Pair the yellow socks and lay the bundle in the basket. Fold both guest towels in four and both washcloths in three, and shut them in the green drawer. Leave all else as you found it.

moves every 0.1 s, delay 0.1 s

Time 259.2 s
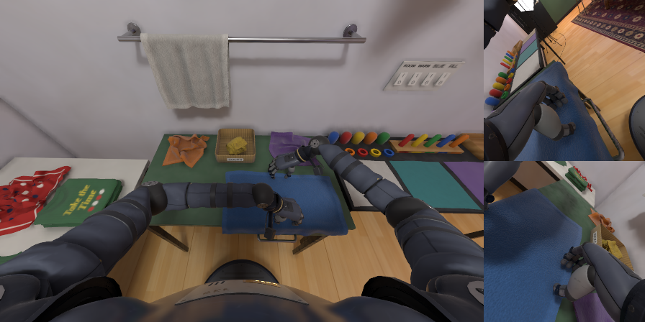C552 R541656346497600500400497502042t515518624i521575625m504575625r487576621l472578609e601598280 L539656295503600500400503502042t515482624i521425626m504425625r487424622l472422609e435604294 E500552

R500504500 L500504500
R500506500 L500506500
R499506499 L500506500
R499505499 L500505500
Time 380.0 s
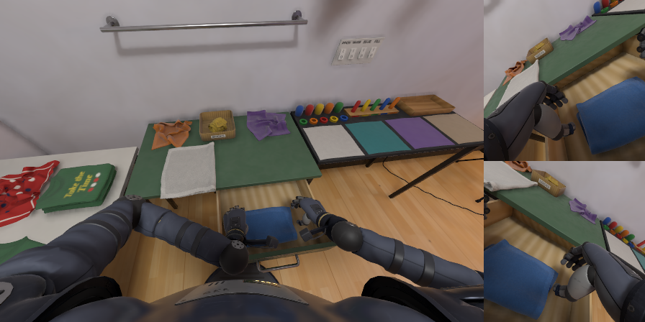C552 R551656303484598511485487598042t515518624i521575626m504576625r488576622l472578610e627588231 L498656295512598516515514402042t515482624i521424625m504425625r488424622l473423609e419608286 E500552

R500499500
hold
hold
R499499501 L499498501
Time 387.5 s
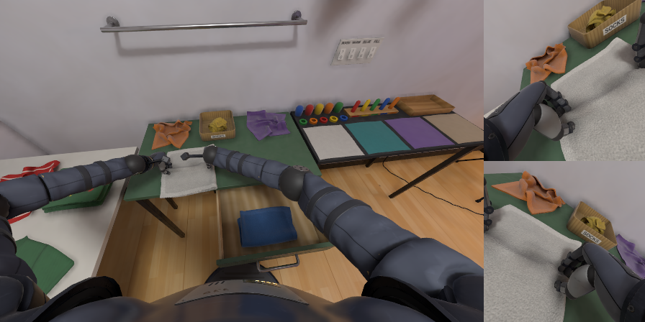C552 R456659367485599503485495599016t515524624i521556625m504555625r487552622l472554610e534593301 L408659359513599507515505401020t515480624i521446626m504444625r487451622l472446609e372572271 E500552

Rt500509499i500498500m500499500r500500499l500501500 Li500506498m500505499l500503500
Rt502523494i499491497m500496498l500502500 Lm500505500
Rt503535487i499484493m501493496r500501500l500501500 Lm500504500
Rt504535485i499483492m501490495 Lm500504500
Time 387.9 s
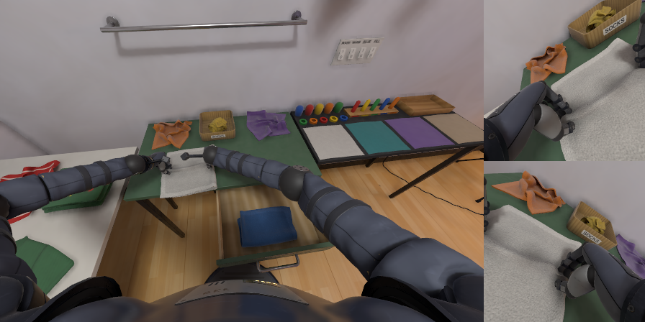C552 R456659367486599503485495599009t515529624i521554625m504553625r488549621l472552609e534593301 L408659359513599508515506401015t515480624i521452625m504449625r487453622l472451609e372572271 E500552

Rr500498500l500498500 Lt501482497i499505498m500502498
Lt503469493i498512495m501505497
Ri502483493m500489496r500498500 Lt504460486i498517491m501508495
Rt504530486l501499500 Lt504463486i498519490m501510495
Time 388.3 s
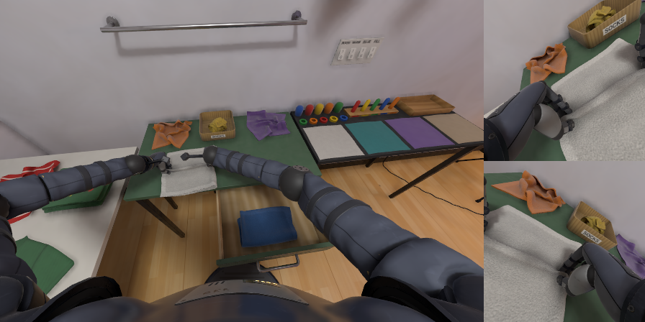C552 R456659367486599503485495599002t515535623i517553624m505553625r487548621l472550609e534593301 L408659359513599507515505401009t515475624i521452625m504451625r487453622l472451609e372572271 E500552

Li498520490m500511495
Rt505532486i503482492m501488495
Lt503466486m501512495
Rt505532485i502481492 Lt502465486
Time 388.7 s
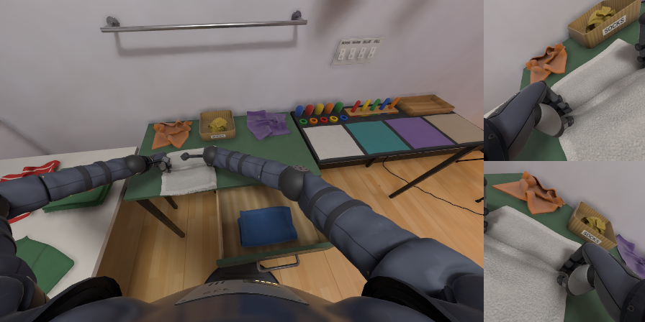C552 R456659367485599503484495599002t514535623i517552625m503552625r487547622l473549609e534593301 L408659359513599508515506401004t517470623i521451625m502451625r488453622l472451609e372572271 E500552

Rt504533485i501480492m503488495 Lt502465485m503511495
Lm502512494
Rt504534484i499480491m503488495 Lt502465485
Rt504535483i499479490m503487494
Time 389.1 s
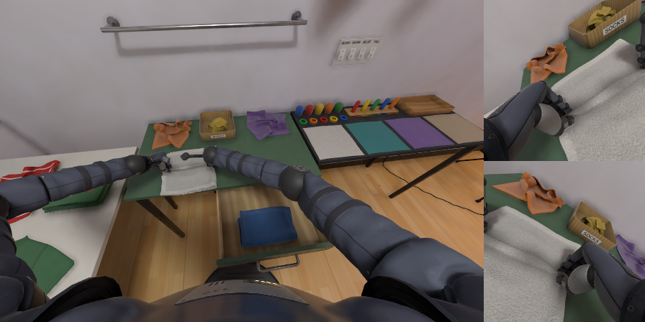C552 R456658367485599503484495599001t516535624i520551625m502550626r487547622l473549609e534593301 L408659359513599508515506401003t518469624i522451625m503451626r488453622l472451609e372572271 E500552

hold
hold
hold
hold
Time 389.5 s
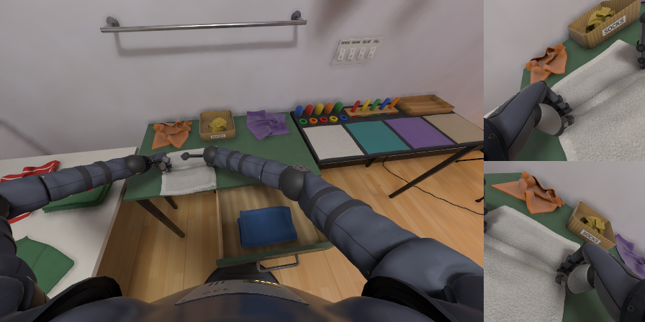C552 R456658367486599503485495599001t517535624i521550625m507550626r487547622l473549609e534593301 L408659360513599508515506401003t518469624i522451625m502452626r488453622l472451609e371572271 E500552

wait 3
R500505499 L498504500
R500503499 L498502499
R500500499 L498498499
R500495499 L498494499
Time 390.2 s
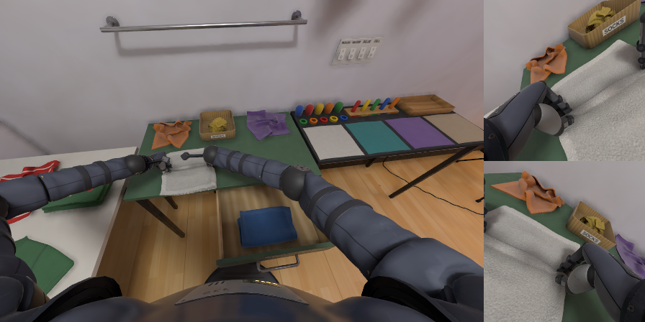C552 R456658367486599503485495599001t517535624i521551626m507550627r487547622l473549609e535593300 L408658359513599507515505401003t518469624i522451625m502452626r488453622l472451609e371571270 E500552

R500489499 L499489498
R500484498 L501484498
R501480497e510489508 L501480498
R502477496e512482512 L501477497
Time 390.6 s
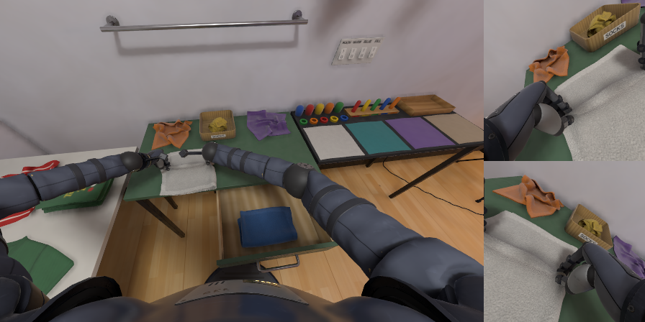C552 R456653366486599502485495599001t517535624i521551626m507550627r487547622l473549609e537592301 L408653358513599507515505401003t518468624i522450625m502452626r488453622l472451609e370569269 E500552

R504473495 L503473495
R505470494 L504470493
R508468492 L507468491
R511468491 L510468490
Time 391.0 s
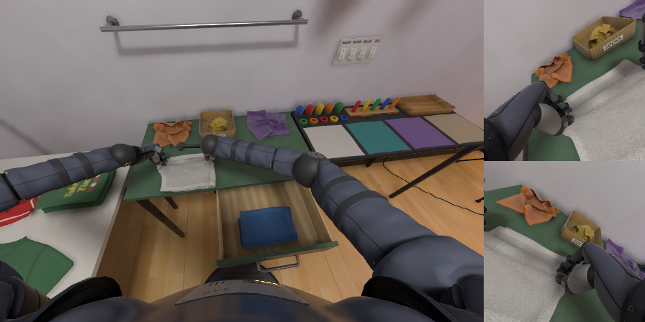C552 R458640363486599503485495599001t518535624i521551626m507550627r487547622l473549609e543586306 L410640356513599507515505401002t518468624i522450625m502452626r488453622l472451609e367564265 E500552

R512473490e520489506 L511472490
R514478489500500500500 L512478489
R517483489501500500500 L516483489501500500500
R521487489502500500500 L520487489502500500500e500495501
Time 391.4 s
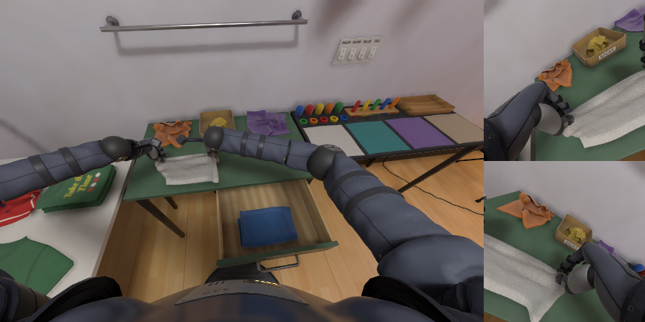C552 R464629359485599503485494599001t518535624i521551626m507550627r487547622l473549609e552582308 L415629351513599508515506401002t518468624i522450626m502452626r488453622l472451609e365560261 E500552

R526490489502500501500 L525490489502500500500
R530491489502500501500 L530491489503500500500
R533493489503500500500 L533493488503500501500
R534494489503500500500 L534494488502500501500
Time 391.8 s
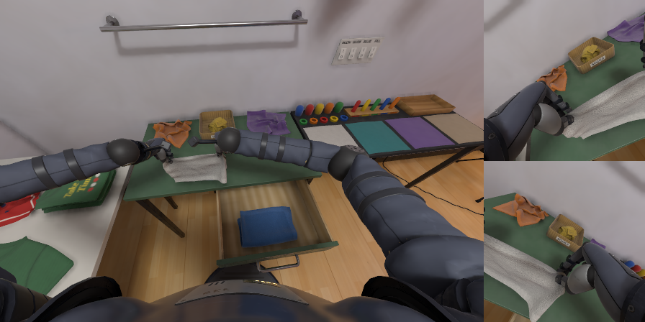C552 R476624354485599507485490598001t518535624i521551626m507550627r487547622l473549609e565582308 L427624346512598512515510402002t518468624i522450626m502452626r488453622l472451609e366559263 E500552

R534496489502500500500 L533495489502500500500
R533498489502500500500 L532497489503500500500
R532499489503500500500 L532499489503500501500
R532500489504500500500 L532500489504500501500e513509520
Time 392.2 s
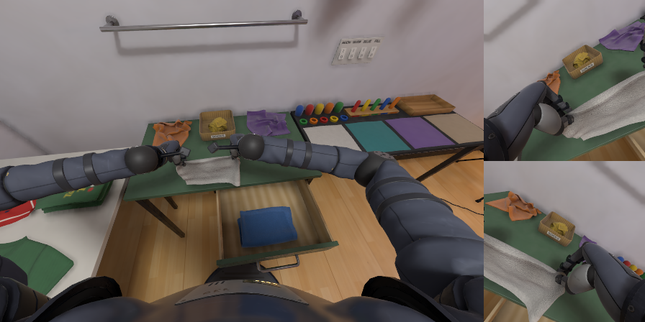C552 R491622349484598512485486598001t518535624i521551626m507550627r487547622l473549609e580583304 L442622341512598516515515402002t518468624i522450626m502452626r488453622l472451609e369563269 E500552

R532501489504499501500 L532501489504500500500e516510521
R530501490503499501500 L530501490504501500500e516512519
R519501494502500500500 L518501494e511507512
hold
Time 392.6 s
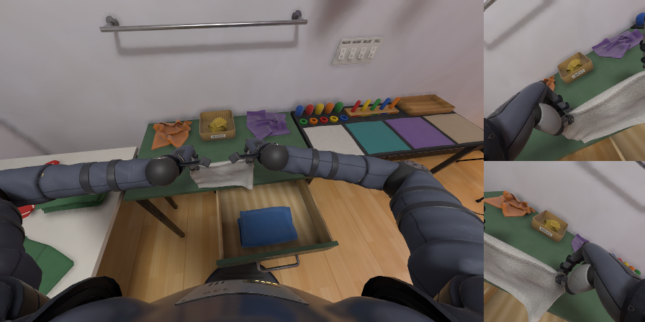C552 R504623345483597517485480597001t518535624i521551626m507551627r487547622l473549609e594583296 L455623337511597522515520403002t518468624i522450626m502452626r488453622l472451609e375568278 E500552

L498500500
hold
hold
hold
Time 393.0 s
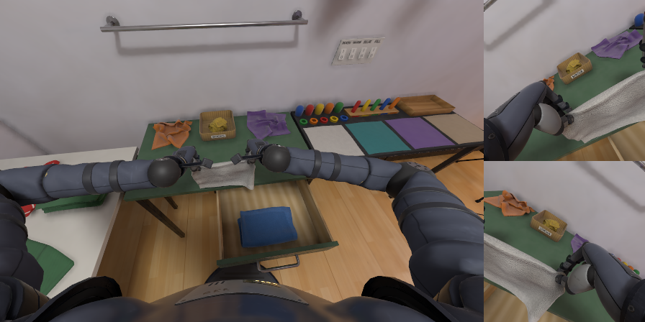C552 R504623345483597518485480597001t518535624i521551626m507551627r487547622l473549609e596583295 L455623337511597522515520403002t518468624i522450626m502452626r488453622l472451609e377568279 E500552

R515501496502500500500 L515501495502500501500
R529502491504500501500 L528502491504499501500
R535502489504500501500 L534502489504500501500
R534502489504500501500 L534502489504500501500e527515522
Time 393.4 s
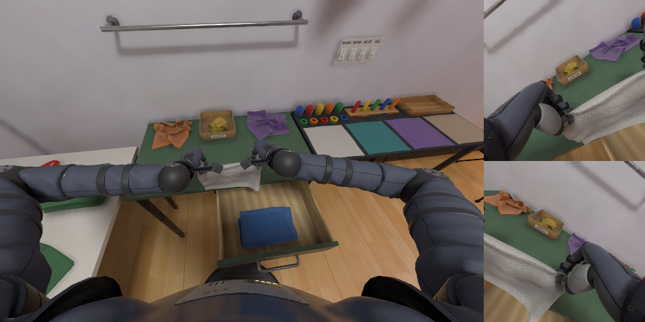C552 R514624342482596522485475596001t518535624i521551626m507551627r487547622l473549609e606583288 L465624334510596526515525404002t518467624i522449626m502452626r488453622l472451609e384574286 E500552

R532503489504500500500 L532502489504500501500e529515521
R530504490504500500500 L529503489505500501500e530517518
R528504489504500501500 L528504489505500500500e530517515
R528504488505500501500 L528504489504500500500e530516513
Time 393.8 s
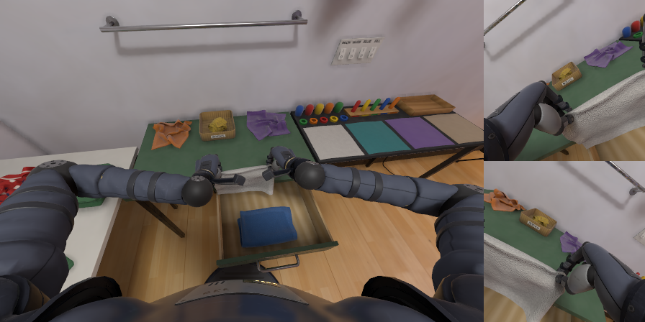C552 R526625338482594527486470594001t518535624i521551626m507551627r487547622l473549609e615581279 L477625330509594532514531406002t518467624i522449626m502452626r488453622l472451609e394579293 E500552

R528507487506500501500 L527507487505500501500e531517511
R527510486507500501500 L526510485507500501500e533519508
R526516485507500501500 L525516485508500501500e533522504
R524521485508500501500 L524521485508500501500e533523501
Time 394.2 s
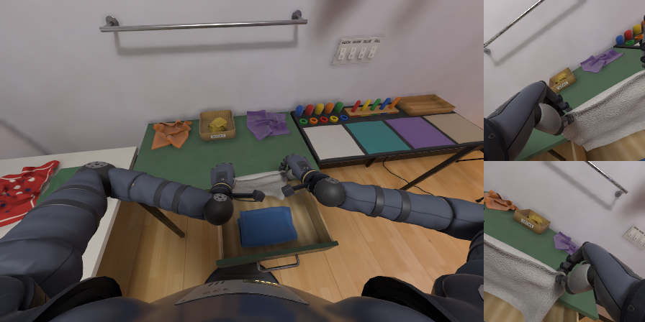C552 R538628333480591536486461591000t518536624i521551626m507551627r487547622l473549609e624578265 L489628325508591541514540409002t518467624i522449626m502452626r488453622l472451609e408587298 E500552

R520524487508500501500 L519524487508500501500e528521498
R515525490507500501500 L514524490508500501500e522518496
R509523494506500501500 L509523493506500501500
R505521497506500501500 L505522496505500501500
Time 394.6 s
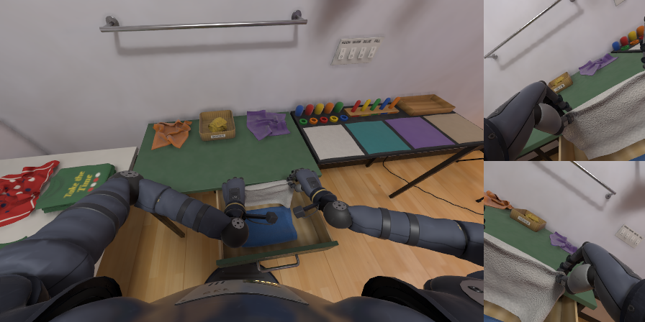C552 R546639328479586546487451586000t518536624i521551626m507551627r487547622l473549609e628579254 L497638320506585552513550415001t518466623i522448626m502452626r488453622l472451609e420596297 E500552

R503519498505500500500 L502520498504500501500
R502518498504500500500 L502517498503500500500
R501515499503500500500 L501515498503500500500
R501512500502500500500e496506502 L500512499
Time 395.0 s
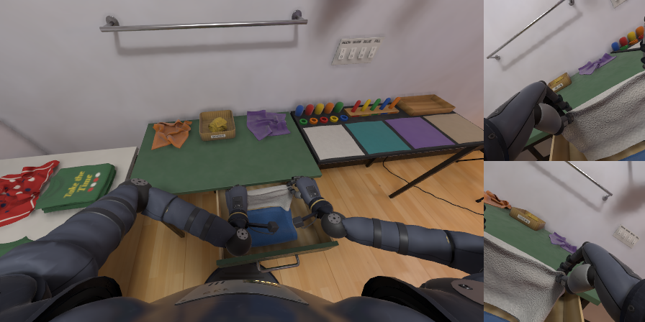C552 R547647327478583552487445582000t518536624i521552626m507551627r487547622l473549609e627584252 L498647319505582557513556418001t518466623i522448626m502452626r488453622l472451609e424601294 E500552

R500508500e497503503 L500508500501500501500e499508493
R500504500501500500500 L500505500501500501500e497508492
Le497505495
hold
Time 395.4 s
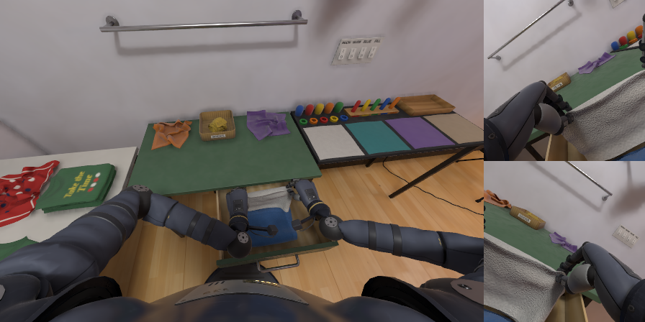C552 R547650327478582553487443581000t518536624i521552626m507551627r487547622l473549609e626586252 L498650319505581558512557419001t518466623i522448626m502452626r488453622l472451609e424605291 E500552

hold
L499500500
hold
hold
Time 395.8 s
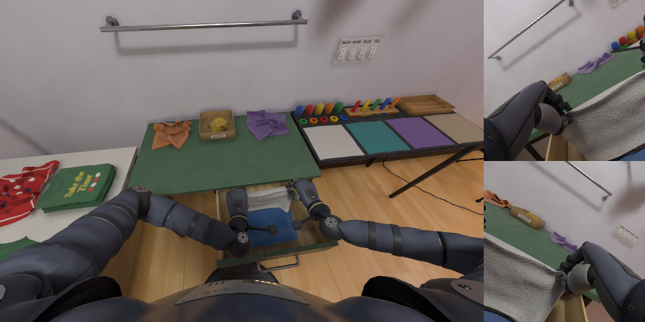C552 R547650327478582553487443581000t518536624i521552626m507551627r487547622l473549609e626586252 L498650319505581558512557419001t518466623i522448626m502452626r488453622l472451609e424605291 E500552

hold
R500500500
hold
hold
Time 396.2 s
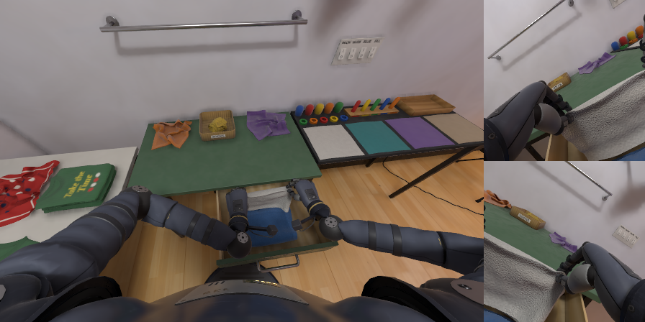C552 R547650327478582553487443581000t518536624i521552626m507551627r487547622l473549609e626586252 L498650319505581558512557419001t518466623i522448626m502452626r488453622l472451609e424605291 E500552

hold
hold
hold
hold
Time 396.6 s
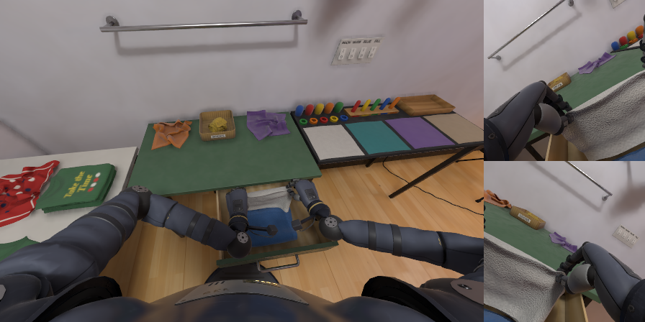C552 R547650327478582553487443581000t518536624i521552626m507551627r487547622l473549609e626586252 L498650319505581558512557419001t518466623i522448626m502452626r488453622l472451609e424605291 E500552

hold
R500502500 L500502500
R500505501 L500505501
R500509501 L500509501
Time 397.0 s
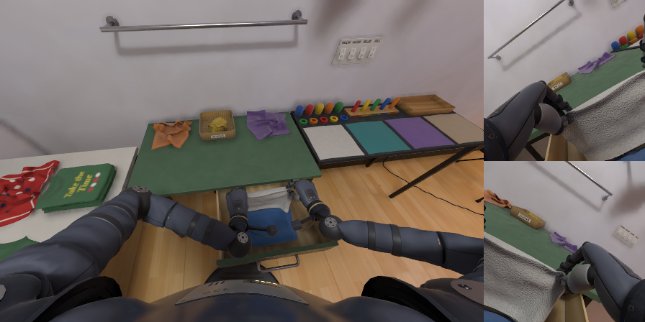C552 R547651327478582553487443581000t518536624i521552626m507551627r487547622l473549609e626586252 L498651320505581558512557419001t518466623i522448626m502452626r488453622l472451609e424605291 E500552

R500511499 L500511499
R501511492499500500500 L501511491499500499500
R503509484 L502509484498500499500
R503508479498500500500 L503508480498500500500e500515484
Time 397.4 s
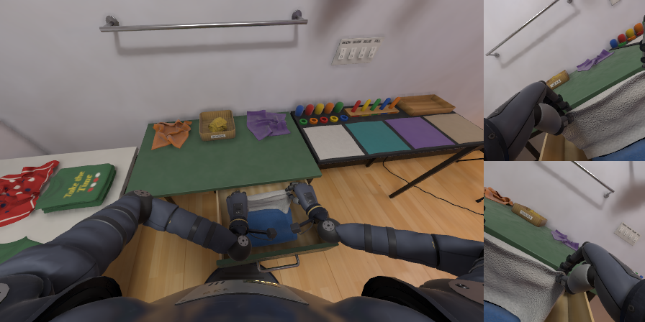C552 R548656325478582552487444582000t518536624i521552626m507551627r487547622l473549609e625588252 L499656317505582557513556418001t518466623i522448626m502452626r488453622l472451609e424607289 E500552

R503508478497500500500 L503508478498500500500e498519478
R503510481496500499500 L502510480496500499500e497517479
R503511484495500499500 L502511483495500499500e498512485
R502512485494500499500 L502512485494500499500
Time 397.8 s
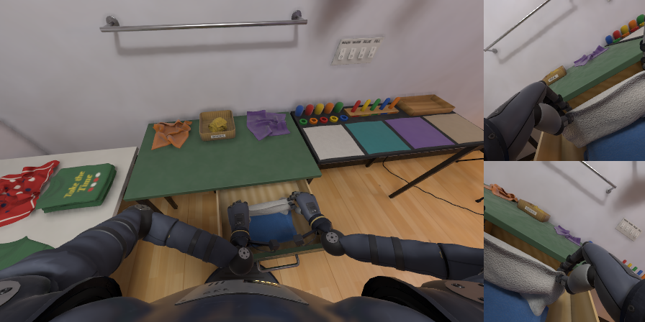C552 R549660316478585548487449585000t518536624i521551626m507551627r487547622l473549609e626588249 L500660308506585553513552416001t518466623i522448626m502452626r488453622l472451609e424614281 E500552

R502513485494500499500 L502513485494500499500
R502514485494500499500 L502513485494500499500
R502514485493500499500 L502514485493500499500
R502514486492500499500 L502514487492500499500
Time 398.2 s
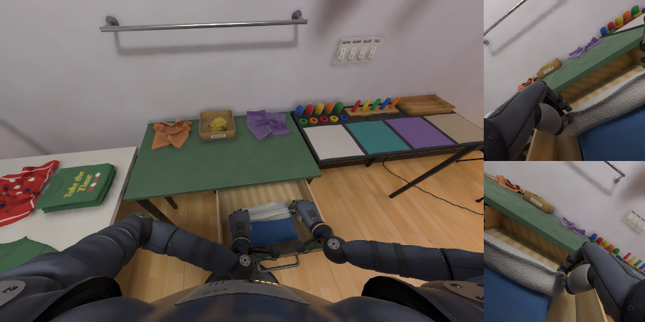C552 R550666309480589540486457589000t518536624i521551626m507551627r487547622l473549609e626588247 L501666301507589545514544411001t518466623i522448626m502452626r488453622l472451609e424618276 E500552

R502514487492500499500 L502514487492500499500
R502513489493500498500 L501513489493500499500e500502496
R502512491494500498500 L501512490493500499500e500501498
R501508494495500499500 L501508493495500499500
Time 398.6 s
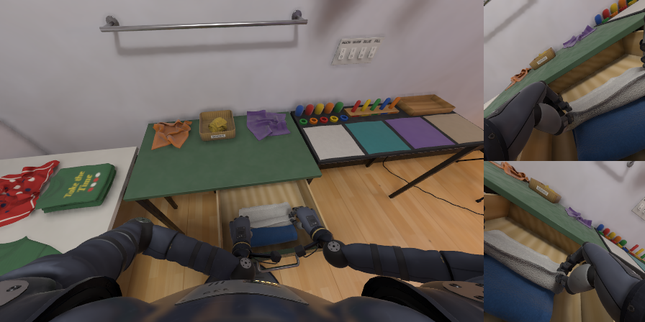C552 R551672303481594530486467593000t518536624i521551626m507551627r487547622l473549609e626588247 L502672296509593535515533407002t518467624i522448626m502452626r488453622l472451609e424620273 E500552

R501505496497500500500 L501505496497500499500
hold
hold
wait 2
R500504497497500499500 L500504497497500500500
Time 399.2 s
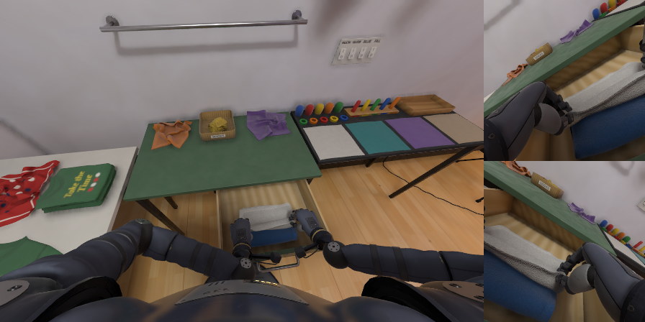C552 R551674302482595526486471595000t518536624i521551626m507551627r487547622l473549609e626588247 L502674294509595531515529406002t518467624i522448626m502452626r488453622l472451609e424620273 E500552

R501507494494500499500 L500507494495500499500
R501508494494500499500e500498505 L500508494494500499500
R501508494494500499500 L501509493494500499500
R501509493494500499500 L501509493494500499500
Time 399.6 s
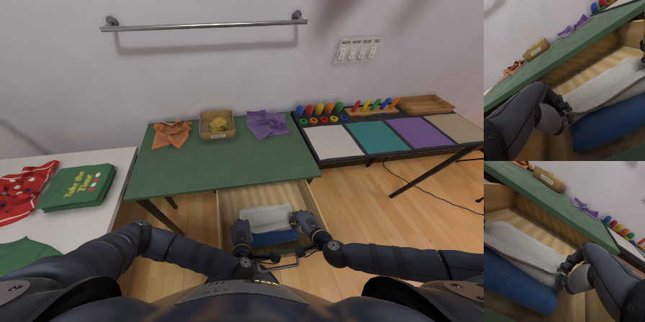C552 R552677300483596520485477596000t518536624i521551626m507551627r487547622l473549609e626588248 L503677292510596525515523404002t518467624i522449626m502452626r488453622l472451609e424621272 E500552

R501509493494500499500 L501508494494500499500
R501505496 L500504497
hold
L500500499
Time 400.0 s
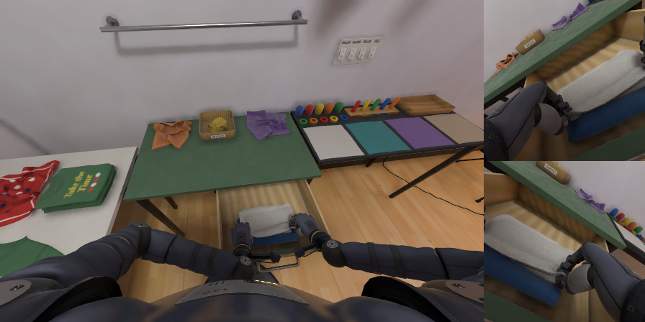C552 R552680297484598513485484598000t518535624i521551626m507551627r487547622l473549609e625589249 L503680289511598518515516403002t518467624i522449626m502452626r488453622l472451609e423621270 E500552

hold
Rt502534485i497480491 Lt501468486
Rt500523491i499490496m497494496r499507501l498506501 Lt499478492i498512495m502503497r499493501l498494501
R500499499t498500498i499511501m497511499r499517501l497518502 L500499500t497499499i499492500m501487499r499483502l498481501
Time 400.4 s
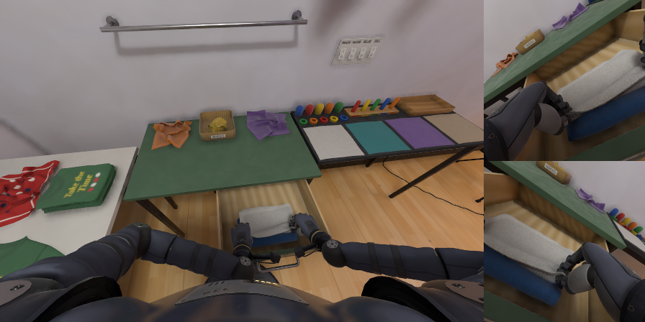C552 R552680297484598513485484598000t518535624i522551626m507551627r487547622l473549609e625588249 L503680289512598518515516403002t518467624i522449626m502452626r488453622l472451609e424621270 E500552

R500498499t497484500i500521500m498525500r499525500l499524501 L500498499t497514501i500480500m502477499r498474500l500478501
R500498499t497480501i499521500m500519499r500518500 L500497499t496517501i499480500m501478499r500479499l501483500
R500497499t498482501i499517499m500513499r501509499l502509499 L500497499t498516500i499482498m502484499r501489499l501492499
R500497499t500493500i499508499m500505499r501506499l502506499 L500497499t499506500i499492499m501493500r502495499l501493499
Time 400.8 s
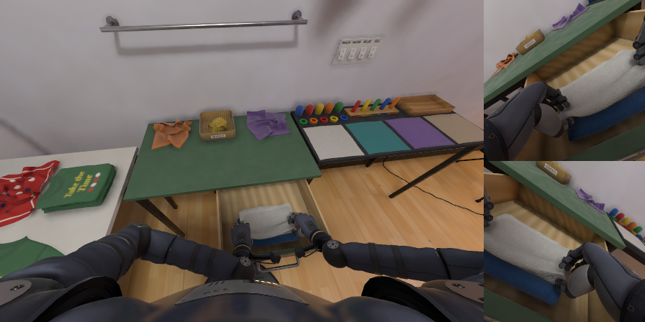C552 R552680297484598513485485598030t515524624i522568626m504571627r486570622l471572611e626588248 L503680289512598518515516402030t515476624i522432626m503431625r486429622l471429611e423621270 E500552

R500498499t500500499i500502499l501504499 Lt500501500i500498499m500498500
Rt500501500 L500499499
R500499500t500501500 L500499500
L500499500
